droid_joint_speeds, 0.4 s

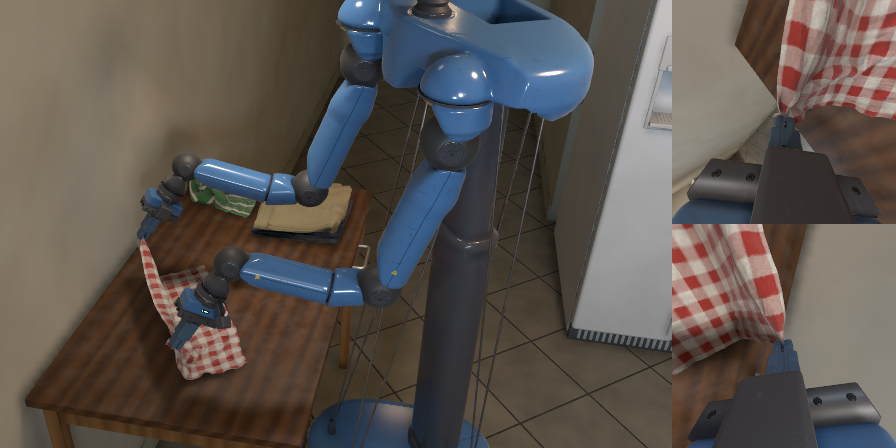R joints 21 14 92 13 -73 -111, 621 -371 969, 58 0 -81, 81 0 58, 2. L joints -23 12 92 -14 -71 -66, 605 52 950, 58 0 -81, -81 0 -58, 2. Torso joints 776. Base. Camera 721 1301 2041, -30 -79 -54, -94 34 3

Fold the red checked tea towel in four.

[-0.03, 0.08, -0.22, -0.01, 0.12, 0.00, 0.97, 0.04, 0.07, -0.18, 0.02, 0.12, -0.01, 0.99, 0.000, 0.000, 0.000, 0.000]
